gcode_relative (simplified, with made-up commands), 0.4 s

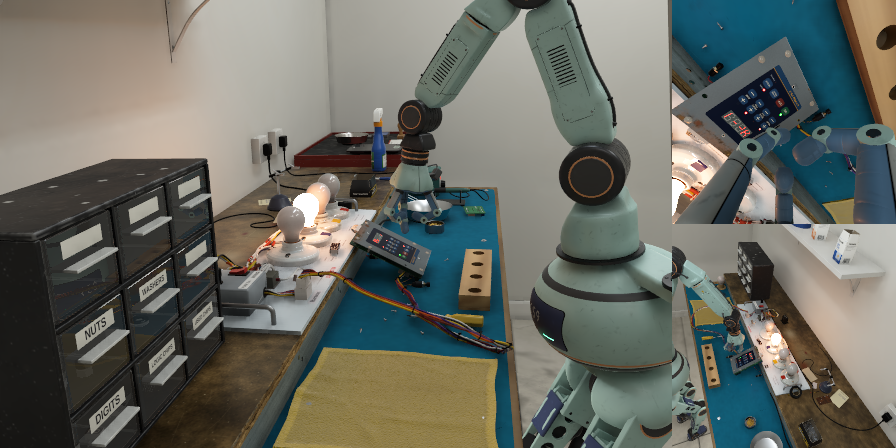R 304 -215 982, 13 -5 -99, -13 99 -7, 9, tips 0 0 147, 16 9 109, -16 9 109. Base. Camera 624 1166 1385, -11 -96 -27, -99 13 -4

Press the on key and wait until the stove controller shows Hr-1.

G91 G1 X-0.5 Y-0.3 Z38.2 A0.0 B0.0 C0.0 S9.5
